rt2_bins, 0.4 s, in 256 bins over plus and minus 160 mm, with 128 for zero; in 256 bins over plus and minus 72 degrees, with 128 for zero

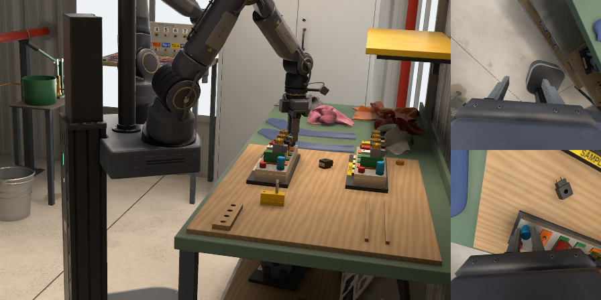R 429 -220 84, 0 1 -100, -14 -99 -1, 20. L 336 360 168, 0 0 -100, 18 -98 0, 70. Base. Camera -491 -1883 562, 37 89 -27, 93 -38 4

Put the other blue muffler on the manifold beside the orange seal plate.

0 127 129 128 127 128 41 225 128 128 128 128 128 128 93 128 128 128
